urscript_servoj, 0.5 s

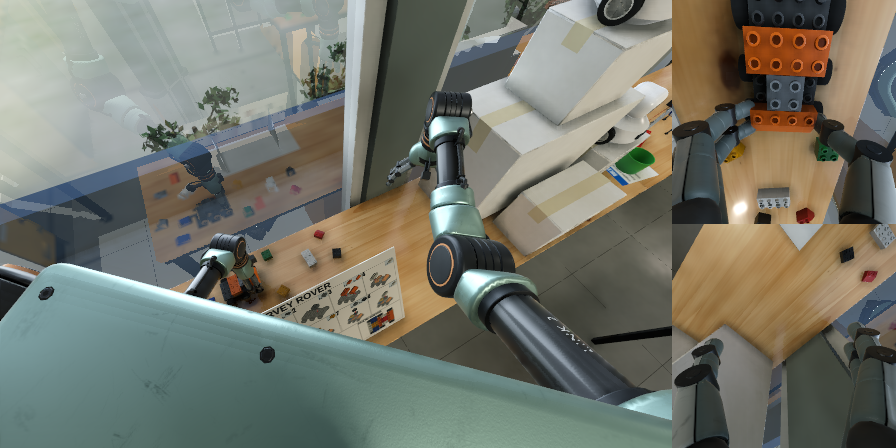R joints 44 -17 58 -12 -102 -81, 613 -92 334, 0 0 -100, 0 100 0, 126, tips 0 -75 146, 12 74 147, -12 74 147. L joints -9 17 76 18 -68 -144, 333 357 47, 0 0 -100, 77 64 0, 57, tips 0 37 145, 12 -37 146, -12 -37 146. Torso joints 925. Base. Camera 114 13 929, 48 12 -87, 24 -97 0
servoj([0.7594, -0.2886, 1.0043, -0.2125, -1.7808, -1.4135]) # right
rq_move(0) # right
set_thumb([0.000, -0.075, 0.146]) # right
set_index([0.012, 0.074, 0.147]) # right
set_middle([-0.012, 0.074, 0.147]) # right
servoj([-0.1571, 0.2882, 1.3346, 0.3070, -1.1862, -2.5170]) # left
rq_move(140) # left
set_thumb([0.000, 0.037, 0.145]) # left
set_index([0.012, -0.037, 0.146]) # left
set_middle([-0.012, -0.037, 0.146]) # left
set_torso([0.925])
set_base([0.000, 0.000, 0.0000])

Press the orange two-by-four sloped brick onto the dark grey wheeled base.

servoj([0.7571, -0.2898, 1.0134, -0.2143, -1.7871, -1.4151]) # right
servoj([-0.1733, 0.2930, 1.3590, 0.3074, -1.1974, -2.5084]) # left
rq_move(167) # left
set_thumb([0.000, 0.033, 0.144]) # left
set_index([0.012, -0.034, 0.146]) # left
set_middle([-0.012, -0.034, 0.146]) # left
set_torso([0.924])
set_base([0.000, 0.000, -0.0001])
